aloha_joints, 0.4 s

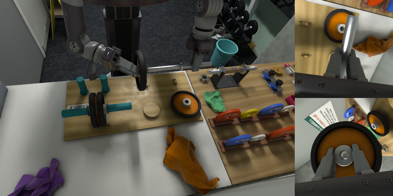R joints 5 28 71 59 -71 -68 -47, 529 -32 253, 49 84 -23, -43 0 -90, 37. L joints 3 30 20 97 3 16 -95, 528 207 250, 29 0 -96, 96 0 29, 17. Torso joints 880. Base. Camera 948 -121 744, -51 19 -84, 20 98 10
[0.045, 0.531, 0.351, 1.690, 0.052, 0.272, -1.662, 0.18, 0.086, 0.489, 1.239, 1.032, -1.241, -1.192, -0.816, 0.39, 0.880, 0.000, 0.000, 0.000]

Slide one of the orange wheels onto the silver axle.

[0.047, 0.529, 0.351, 1.692, 0.068, 0.273, -1.677, 0.00, 0.066, 0.480, 1.245, 1.038, -1.220, -1.187, -0.821, 0.00, 0.881, 0.000, 0.000, 0.000]
